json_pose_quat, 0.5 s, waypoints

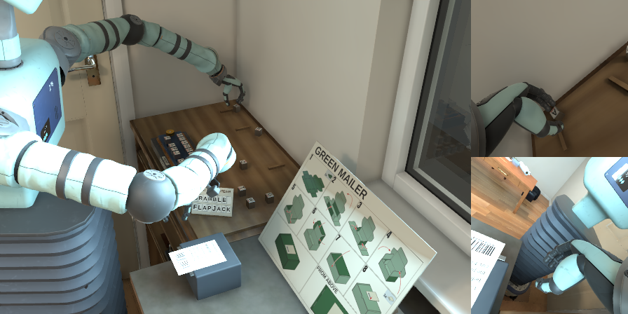R 361 -54 113, -3 -2 -100, -100 6 3, 30, tips 12 18 104, 21 61 106, 5 61 105. L 516 645 58, 0 -1 -100, -88 -48 1, 30, tips 13 -18 104, 20 -61 105, 5 -60 105. Base. Camera 486 -1051 933, 2 84 -55, 100 -2 0
{"right": {"position": [0.361, -0.054, 0.113], "rotation": [0.016, 0.687, -0.727, -0.004], "gripper": 0.030, "thumb": [0.012, 0.018, 0.104], "index": [0.021, 0.061, 0.106], "middle": [0.005, 0.061, 0.105]}, "left": {"position": [0.516, 0.645, 0.058], "rotation": [0.006, 0.861, -0.509, 0.004], "gripper": 0.030, "thumb": [0.013, -0.018, 0.104], "index": [0.020, -0.061, 0.105], "middle": [0.005, -0.060, 0.105]}, "base": [0.000, 0.000, 0.000]}

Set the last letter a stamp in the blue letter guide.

{"right": {"rotation": [0.017, 0.687, -0.727, -0.003], "index": [0.021, 0.060, 0.106]}, "left": {"position": [0.527, 0.661, 0.054], "rotation": [-0.002, 0.900, -0.437, 0.000], "thumb": [0.013, -0.017, 0.104], "index": [0.020, -0.060, 0.105]}}
